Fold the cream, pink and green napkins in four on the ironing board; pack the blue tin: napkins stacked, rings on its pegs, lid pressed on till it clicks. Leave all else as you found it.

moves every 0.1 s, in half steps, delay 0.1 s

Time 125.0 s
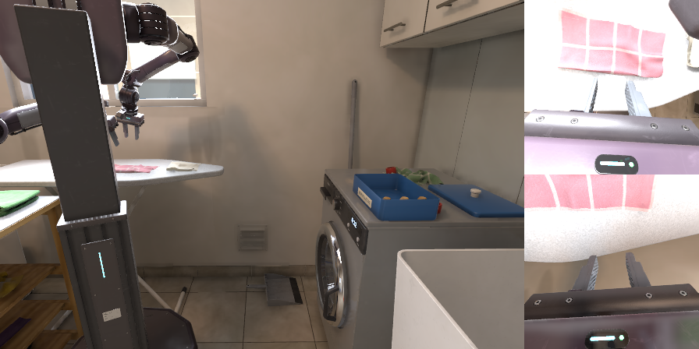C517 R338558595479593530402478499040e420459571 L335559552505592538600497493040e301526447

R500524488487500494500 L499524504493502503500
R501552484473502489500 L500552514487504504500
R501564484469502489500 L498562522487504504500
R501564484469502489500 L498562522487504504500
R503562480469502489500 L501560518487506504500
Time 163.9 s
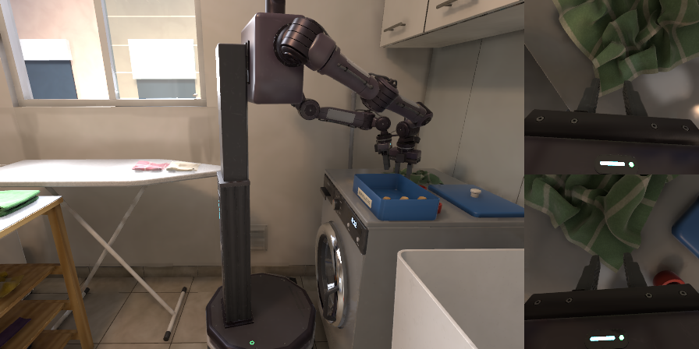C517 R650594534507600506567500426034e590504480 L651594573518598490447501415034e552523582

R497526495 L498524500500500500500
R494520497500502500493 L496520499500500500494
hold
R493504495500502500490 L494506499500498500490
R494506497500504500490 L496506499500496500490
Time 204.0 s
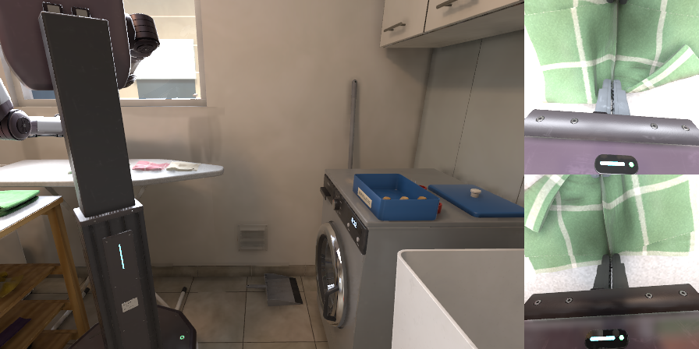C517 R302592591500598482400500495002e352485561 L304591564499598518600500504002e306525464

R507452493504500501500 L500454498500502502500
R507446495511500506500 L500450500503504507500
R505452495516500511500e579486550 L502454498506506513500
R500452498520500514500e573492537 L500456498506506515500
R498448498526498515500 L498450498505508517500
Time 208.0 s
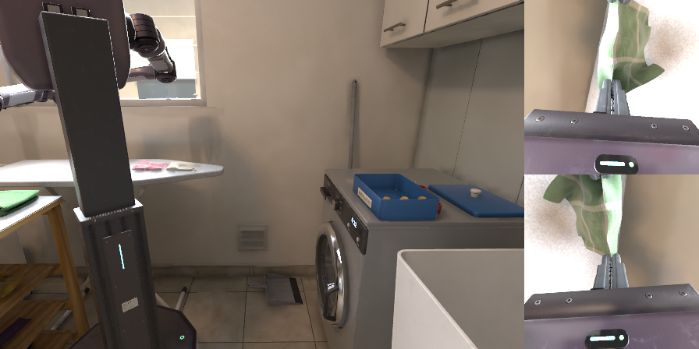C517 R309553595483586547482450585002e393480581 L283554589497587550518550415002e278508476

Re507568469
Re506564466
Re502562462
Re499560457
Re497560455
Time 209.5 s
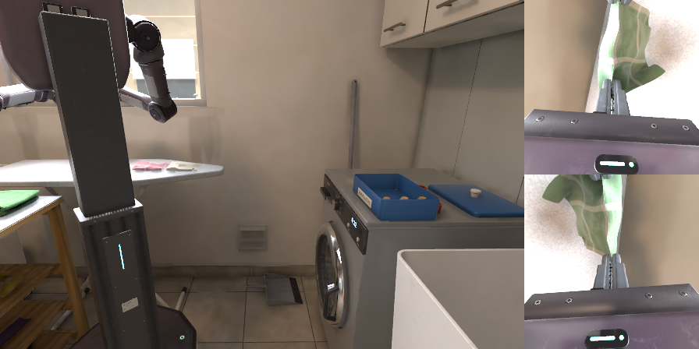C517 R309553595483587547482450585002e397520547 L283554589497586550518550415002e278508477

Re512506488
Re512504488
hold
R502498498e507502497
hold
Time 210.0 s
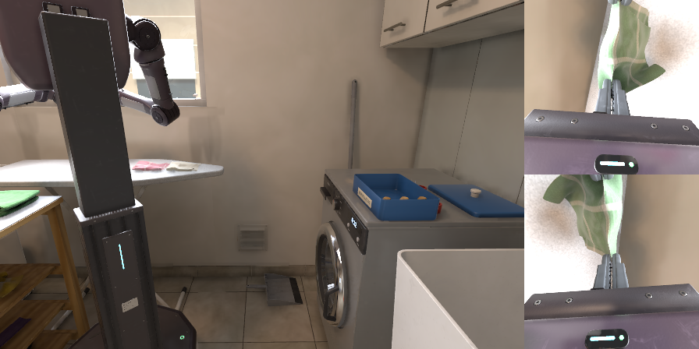C517 R309553595483587547482450585002e401522543 L283554589497586550518550415002e278508477

hold
hold
hold
hold
hold
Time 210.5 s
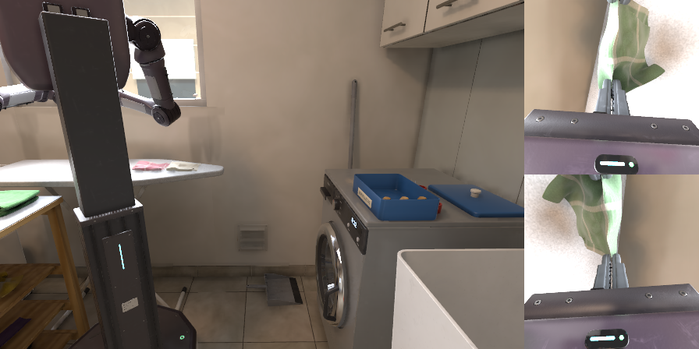C517 R309553595483586547482450585002e402523543 L283554589497586550518550415002e278508477

B498501495
B493503481
B487505463
B483507451
B482508450
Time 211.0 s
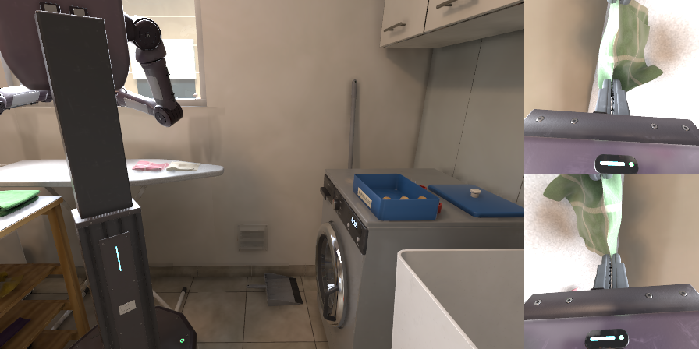C517 R317554596486586548487450586002e407523538 L290554591500587550514550414002e280508479

B486506461
B493503479
hold
hold
hold
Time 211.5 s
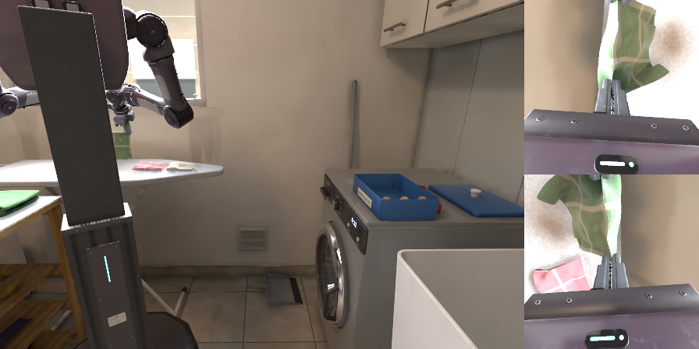C517 R336553593491586550497450586002e417523526 L309553592505586550503550413002e284508483

hold
hold
hold
hold
hold
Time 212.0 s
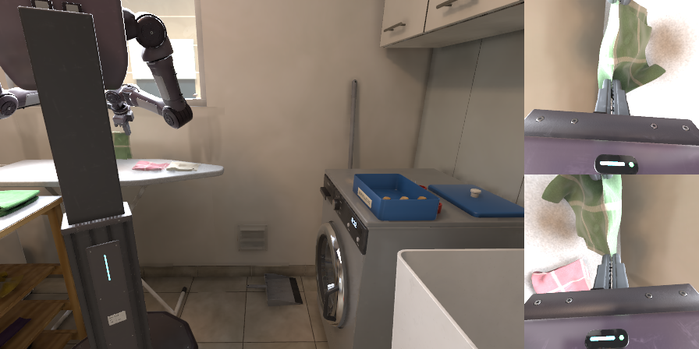C517 R336553594491586550497450586002e418523526 L309553592505586550503550413002e284508483

hold
hold
hold
hold
hold
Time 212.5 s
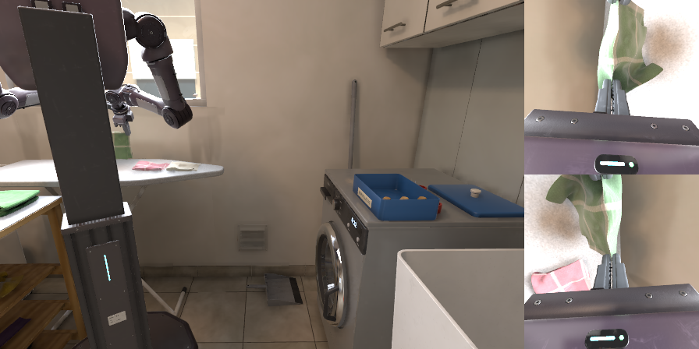C517 R335553594491586550497450587002e417523526 L308554593505587550504550413002e284508483

hold
hold
hold
hold
hold
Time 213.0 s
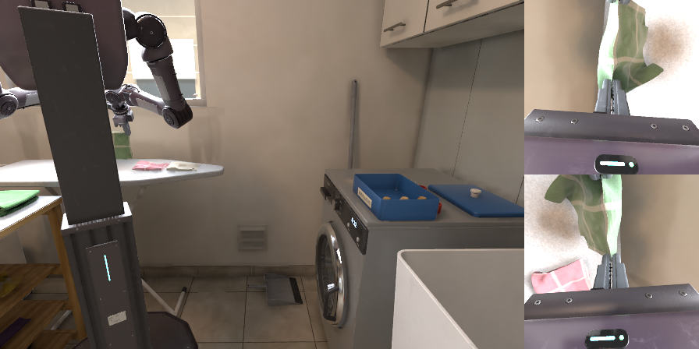C517 R335553594491586550497450587002e417523527 L308554593505587550503550413002e284508483

hold
hold
hold
hold
hold
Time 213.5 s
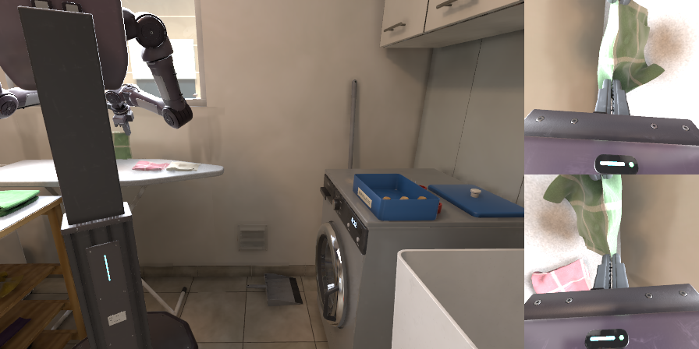C517 R335553594491586550497450587002e417523526 L308554593505586550503550413002e284508483

hold
hold
R472498499 L472498499
R443500501 L443498503
R431502503 L433500503
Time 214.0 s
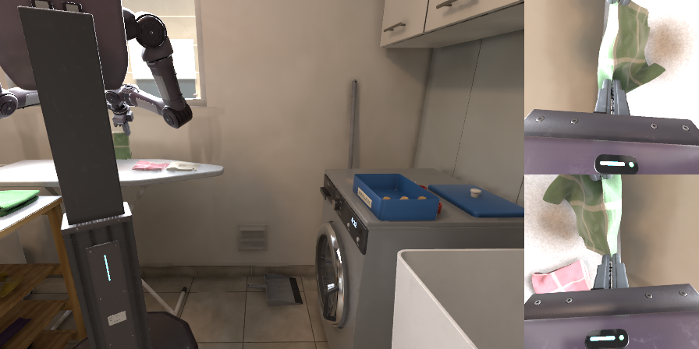C517 R333553594491586550497450587002e416522528 L307554593505587550503550413002e283508483

R437506500 L437506500
R464516488502500500500 L465518488504502501500
R494530477506500501500 L494528477506502501500
R519538471508500501500 L519536471506500501500
R534540469506500501500 L532538469508500501500
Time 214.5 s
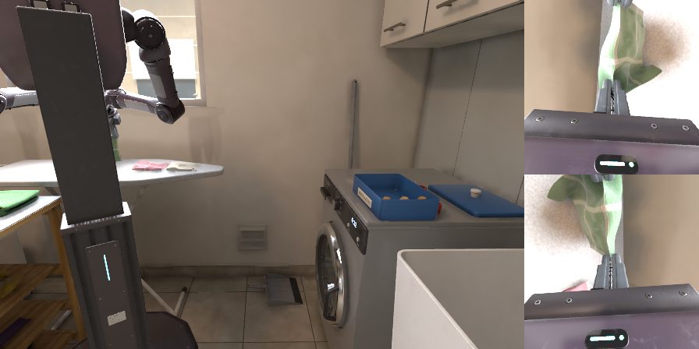C517 R320558592492585551497448586002e410519535 L294558591506586551503551414002e278508478

R540540468506500501500 L538542468508500501500
R538540468506500501500 L538540468508500499500
R535540463506500499500 L535540463508500499500
R532540457508500499500 L532542455508500499500
R526542452508500499500 L527542450508500501500
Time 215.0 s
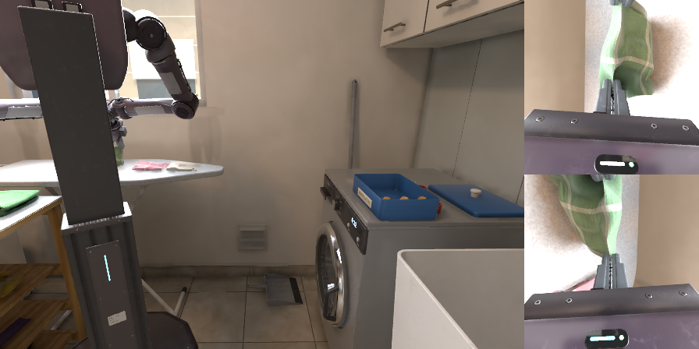C517 R330569584491582556497443582002e424514539 L304569583505582557503557418002e277514467

R521542449508500501500 L521542449508500501500
R515544448508500501500 L515544450508500499500
R511544449506500499500 L510544451508500499500
R508540453504500499500 L506538454506500501500
R506534452 L505532456504500501500
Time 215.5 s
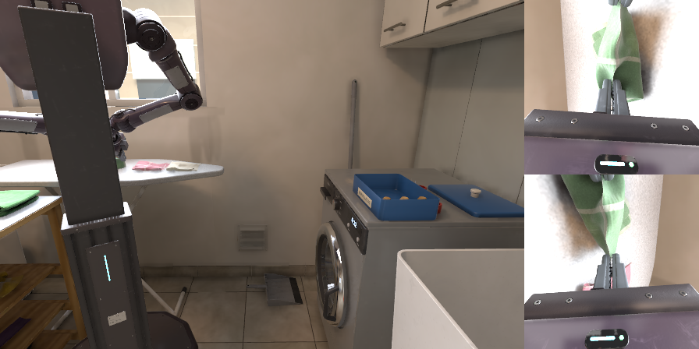C517 R336581571491577563497437578002e425507548 L309581570505577563503563422002e274518454

R504528454 L503528456
R505524460502500500522 L503524460500500500522
R502512474 L502512474
hold
R501498496
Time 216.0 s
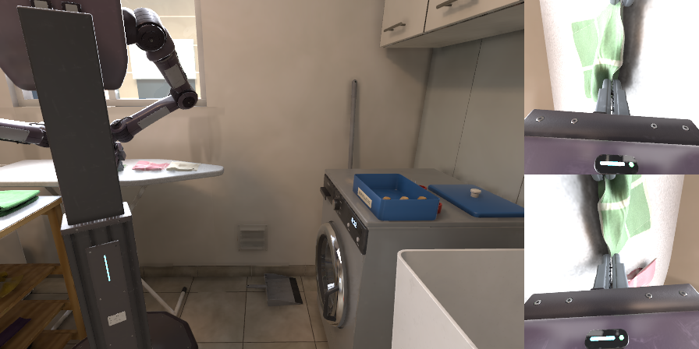C517 R337588561490576564497435576002e419506550 L310588560505576564503564423002e273518446

hold
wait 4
L500498498
R502500498
L502498498
hold
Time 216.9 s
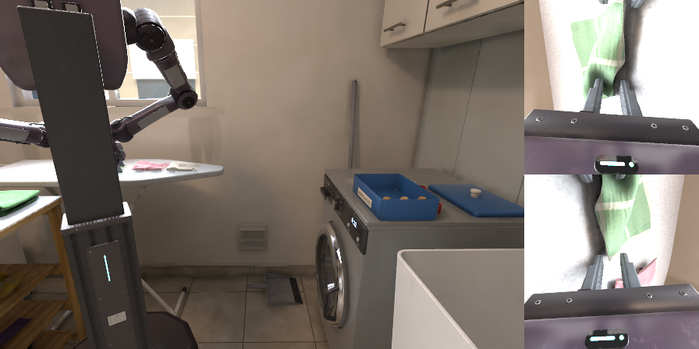C517 R337588561491576564497436577024e419506549 L310588560505577564503564423024e273518446

R502498498
hold
hold
R503478482 L499478482
R504458466498500500505 L494456464500500500505
R501448470494494501500 L477448456496494499500
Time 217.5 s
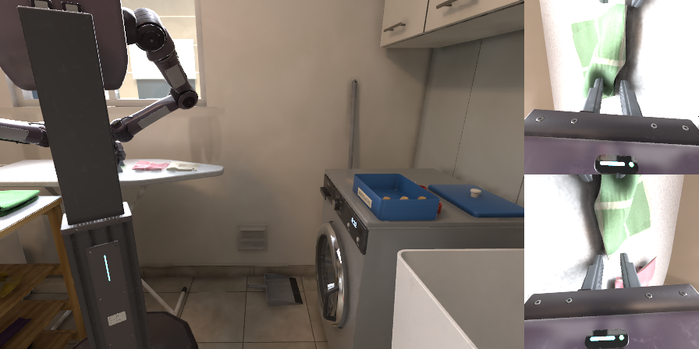C517 R337587560491576564497436577024e420506550 L310587559505577564503564423024e272518444

R497450481488488502514 L459450457490488500515
R494454497485486504500 L449454465488486502500
R493460507483484503500 L443460474486484502500
R492462511483482503510 L442464474484482501509
R492462511483482503500 L442464474484482499500
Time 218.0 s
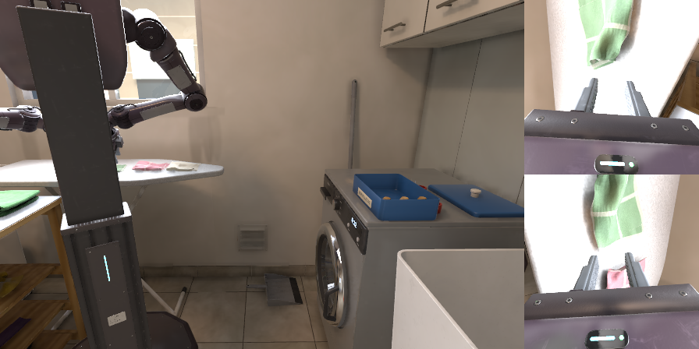C517 R336574556483583553490445583038e433509542 L300574548498582557511557419039e266514436

R490458512483484503500 L442462472486482500500
R494460513483486503509 L444462472486482502509
R496462512485486504500 L446464473484484501500
R498464514485486504500 L447466475484484499500
R500470512486488502500 L453470480488486500500
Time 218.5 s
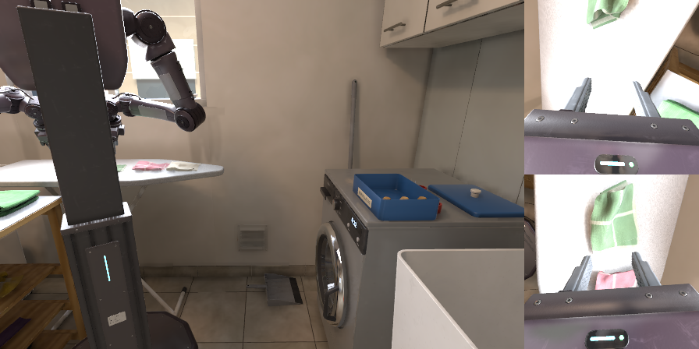C517 R334563558473590535477459588057e431525510 L284564541489589544524546414057e268516436

R503486505492494501500 L474484487492492501500
L493496495
hold
hold
R502498500
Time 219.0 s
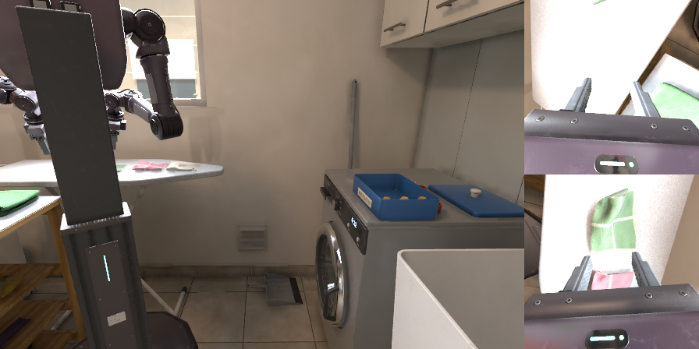C517 R333560560471592527472465589057e417530495 L277560538487592538530540414057e270517441

R500498500500500500500
L502500498
L504500499
hold
hold
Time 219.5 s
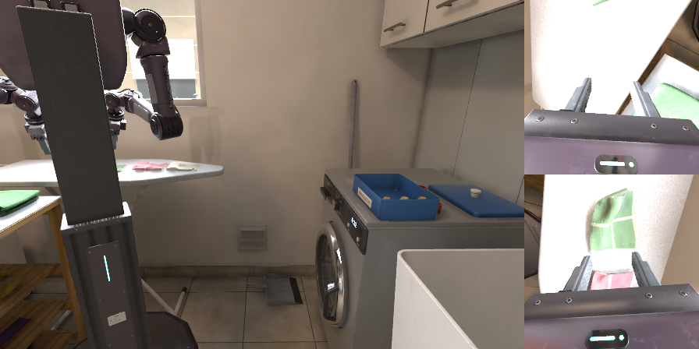C517 R333560560471592527472465589057e417530495 L277560538487592538530540413057e270517441

hold
hold
B499499494
B498497479
B496494461
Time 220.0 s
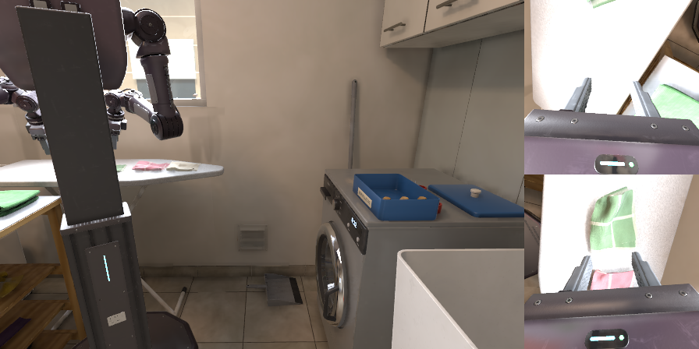C517 R335560561471592527473465590057e417530495 L279560539488592538529540413057e270517442

B494492447
B492491439
B492492437
B493492443
B495494454
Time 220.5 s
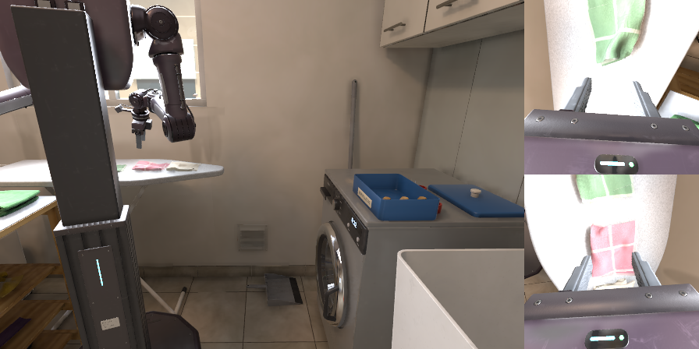C517 R365560564477592533493465593057e430530483 L306560556496592540510540409057e275517460

B497496469
hold
hold
hold
hold
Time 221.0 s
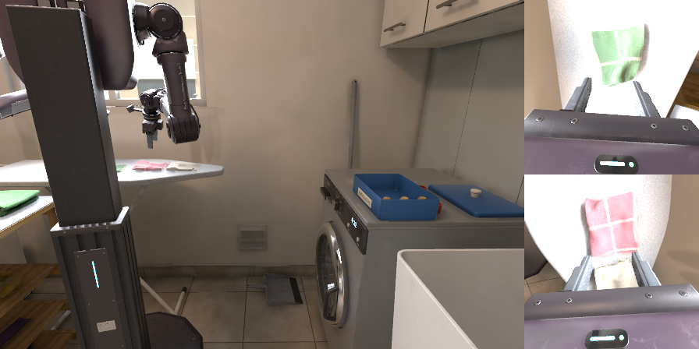C517 R375560564480592534500465594057e435530477 L315560560499592540503540408057e279517469

hold
hold
hold
hold
hold
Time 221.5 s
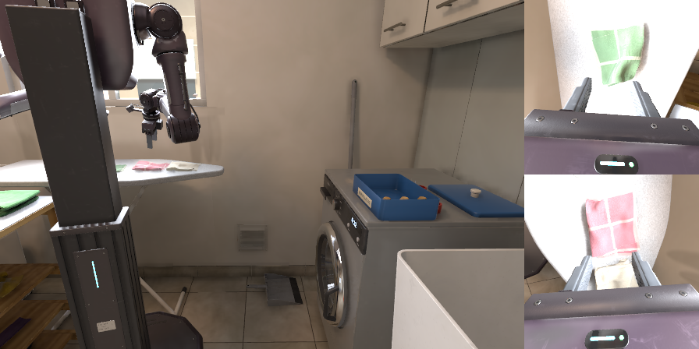C517 R375560564480592535500465594057e435530477 L315560560499592540503540408057e279517469

hold
L499520494508500499492
L496540489518502499500
L492548485522502500485
L490550484524504500500
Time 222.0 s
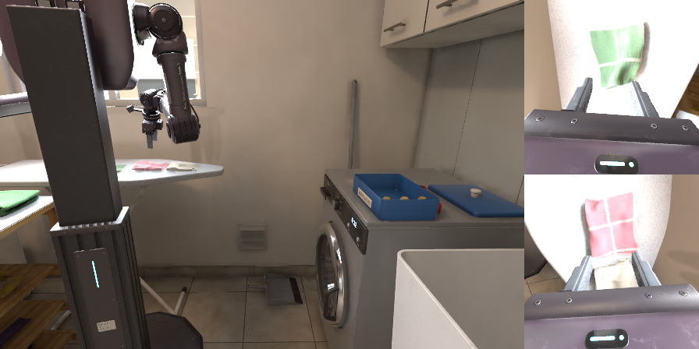C517 R375560564480592534500465594057e435530477 L314566559499588547502547412047e274515461

L490556484526504500492
L488560486528502501500
L489558484526502500500
L492536488518502501500
hold
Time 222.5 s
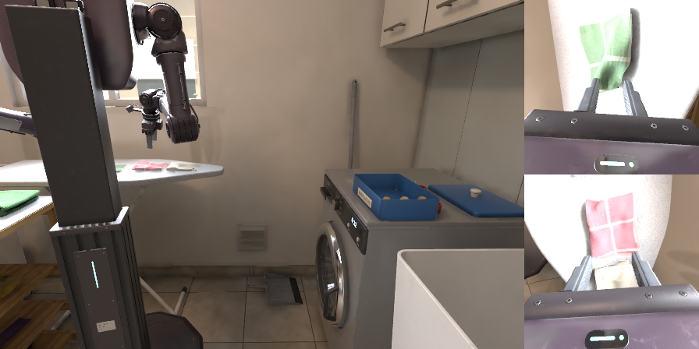C517 R374560564480592534500465594057e435530477 L312581555501576565500565424034e264506450

hold
hold
L503512507
L504524515
L505524517
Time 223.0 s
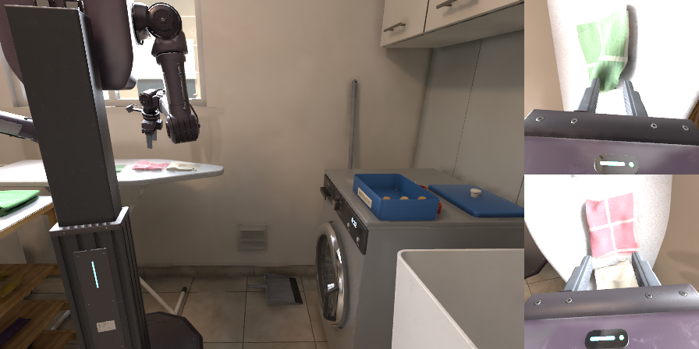C517 R374560564480592535500465594057e435530477 L311584556500574567500567425034e264507450

L505518517
L503512517
L501506516500500500488
L500500510
L502498502500500500479
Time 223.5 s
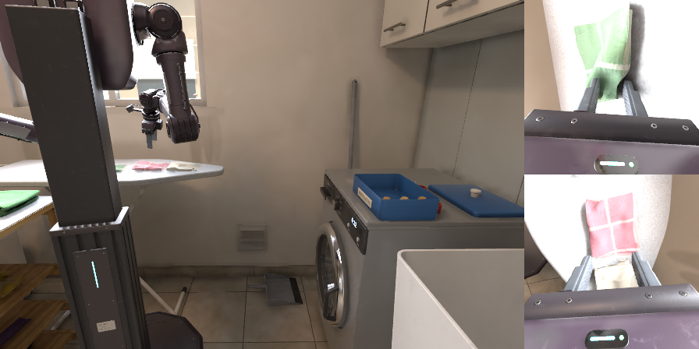C517 R375560564480592535500465594057e435530477 L312588561501574567500567426034e268511453

L503500496
L501502494500500502467
L501504492
L501504494
L501504494
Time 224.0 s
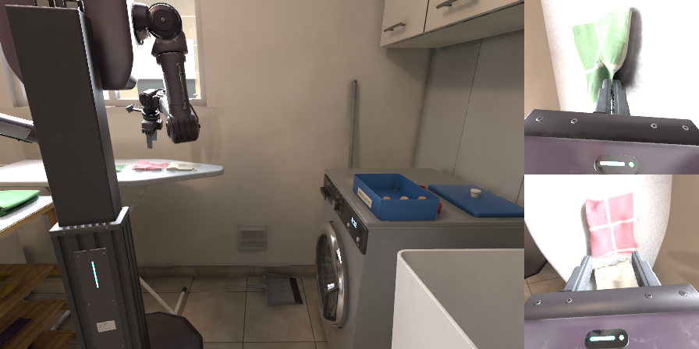C517 R375560564480592535500465594057e435530477 L312588560500575567500567425002e268511454

L501502494
L501502494
hold
hold
L500502498500500500500
hold
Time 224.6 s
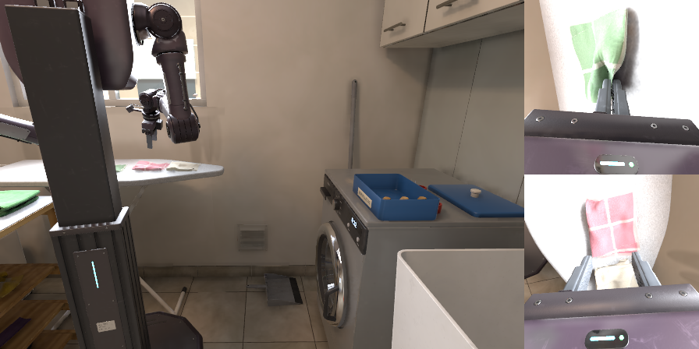C517 R375560564480592535500465594057e435530477 L312589560500574567499567426002e268511453

hold
L502492486502492500500
L502484474504482501500
L503482472504480501500
L503488472504480501500
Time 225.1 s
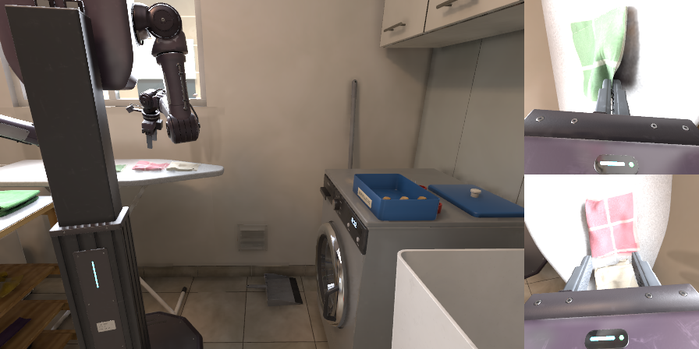C517 R374560564480592534500465594057e435530477 L312587557496573568504568427002e268511451

L502496474504478501500
L505504472502478500500
L504510474500478500500
L502512476500480500500
L503508484500488500500
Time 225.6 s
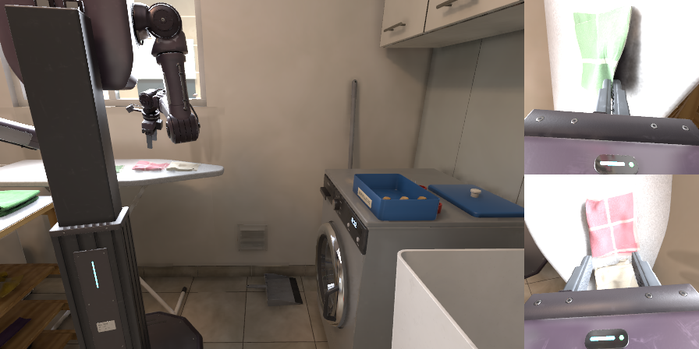C517 R375560564480592535500465594057e435530477 L312587550482572567518569430002e272514449

L501502492
hold
hold
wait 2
L502498500
hold
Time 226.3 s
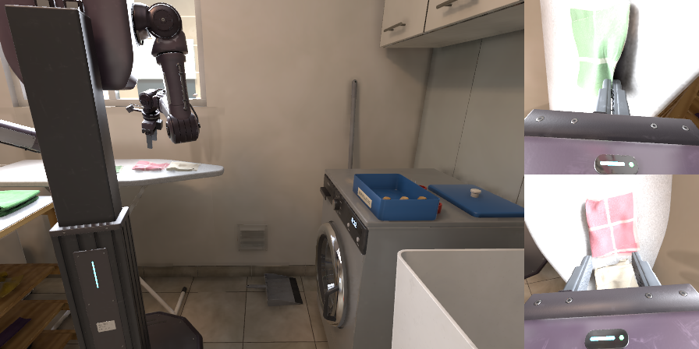C517 R375560564480592535500465594057e435530477 L313588548479572566522569431002e274515449

hold
hold
L500500498502500500510
L502502498502500500518
hold
L503498496500500500516
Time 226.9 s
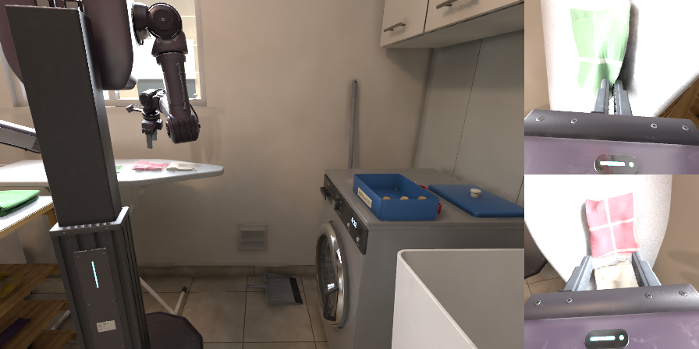C517 R375560564480592535500465594057e435530477 L313589549479572566522570432013e274515449

L501494494
L504490488
L508478479
L509468471500500500507
L508458475496500499500
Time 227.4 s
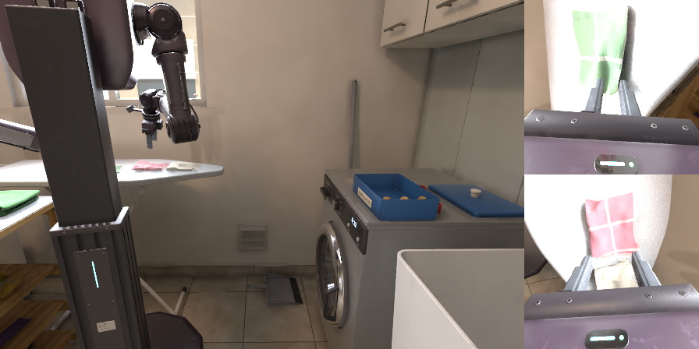C517 R375560564480592535500465594057e435530477 L314586545479572566522569431028e273515448

L509456485492500497509
L506454501488500490500
L503454517482500487510
L502452523480502486500
L503450521480502486500
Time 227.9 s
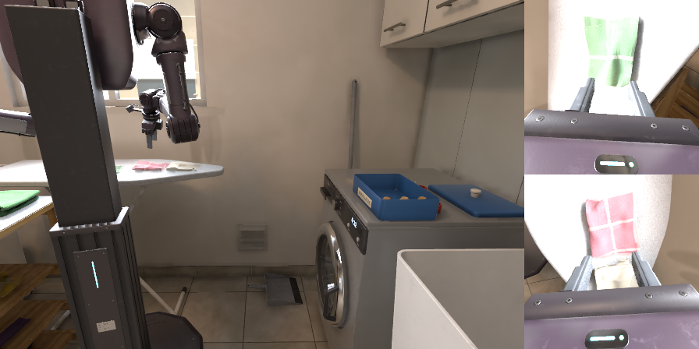C517 R375560564480592535500465594057e435530477 L315573546485580558527559424048e269511444

L499452518480502488509
L497458516481502491500e645574494
L497462516483502491500e663564521
L497464516483502491500e669546545
L501476508489502492500e617522542
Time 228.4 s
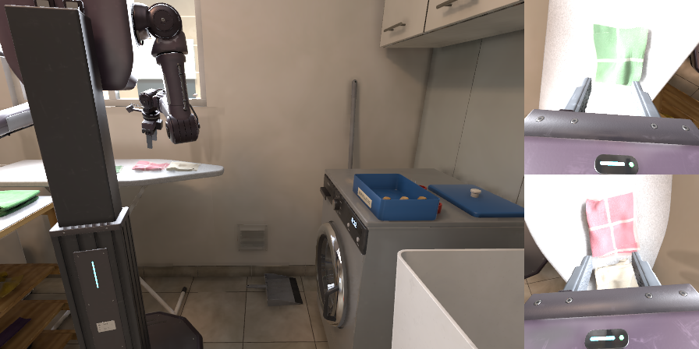C517 R375560564480592535500465594057e435530477 L314562551495590543531542415057e301527440

Le543504521
hold
hold
hold
hold
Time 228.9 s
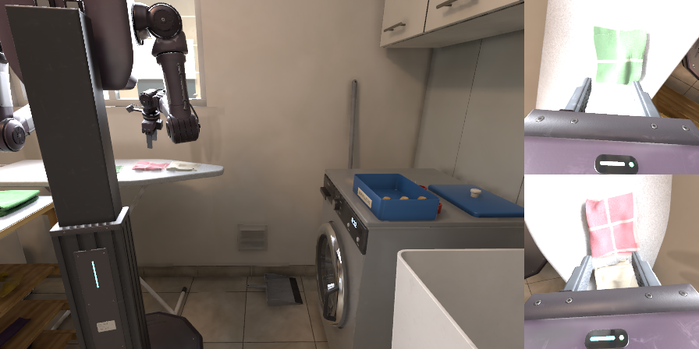C517 R374560564480592535500465594057e435530477 L314560551498592540532539413057e316530445

R490526500489500492500 L510526500488496500500
R478552500478500486497 L519552497474492500500
R471560501474502484500 L523562498470490499500
R469560501474502484500 L521560497470490497497
R472558499476500484500 L521558493470490497500
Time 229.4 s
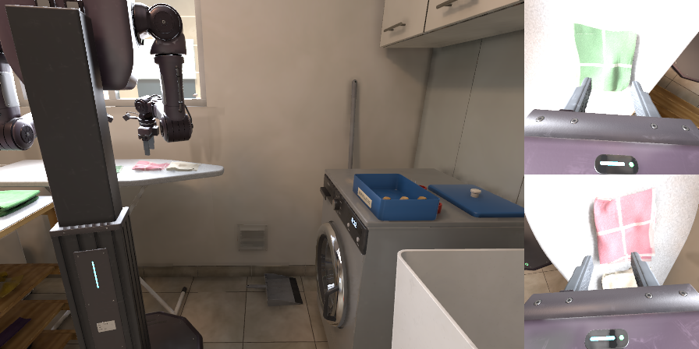C517 R370571565490598520498480598054e427530484 L318571551497597523537522410057e317530452

R476556496478500486500 L522556491472492499500
R485552495486500489500 L515552492482494501500
R492548499493500495500 L507548495492496501500
R498544498 L503544496
R500540498500500500489 L500540498500500498490
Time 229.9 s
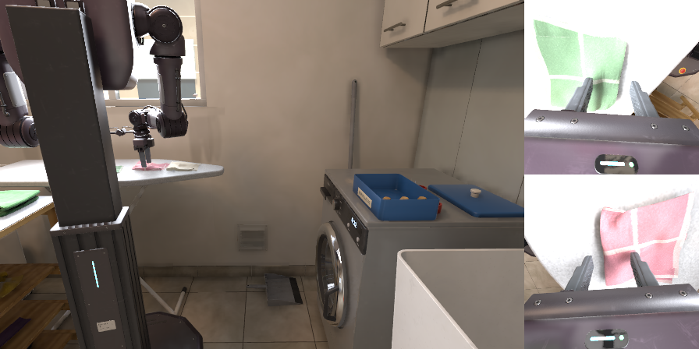C517 R365586565500600505496495600054e421528494 L322586551497600504543505410054e317530460

R502532498 L500532498
R502522500500500502480 L500522500500500500491
R502510502 L499510504
R500500498500500500500 L500498498500500500490
R502502500500500500509
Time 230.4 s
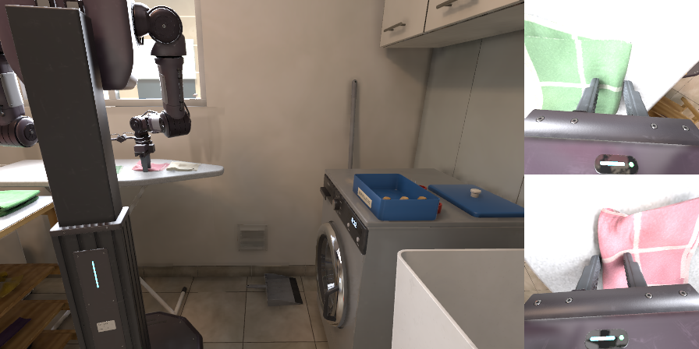C517 R365592564500600505496495600034e423528497 L321592551498600504543505410028e313529461

hold
hold
hold
hold
hold
